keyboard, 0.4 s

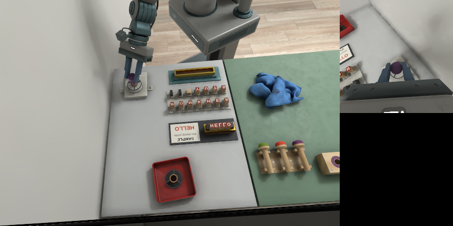R -174 575 455, -29 77 -56, -89 0 46, 30. Base. Camera 660, -5 89 46, 100 6 0

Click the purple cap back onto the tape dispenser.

> a1 f2 w1 x15
